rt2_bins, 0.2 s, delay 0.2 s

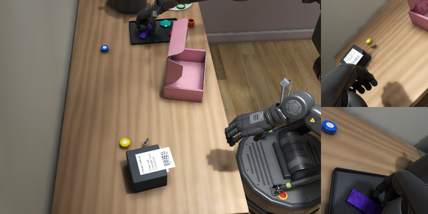R 711 -421 819, 0 1 -100, 87 -49 0, 30, tips 15 16 124, 15 78 125, 6 43 74, -10 40 66, -21 39 60. L 432 279 945, 0 0 -100, -98 21 0, 60, tips 15 -9 124, 21 -84 125, 4 -84 125, -13 -85 122, -27 -87 109. Base. Camera 739 854 1836, -5 -62 -78, -100 7 0

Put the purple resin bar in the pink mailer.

0 128 128 128 128 128 128 192 128 133 128 128 125 128 128 128 128 128 128 128 128 128 128 128 128 128 128 128 128 93 128 128 128 128 128 128 128 128 128 128 128 128 128 128 128 128 128 128
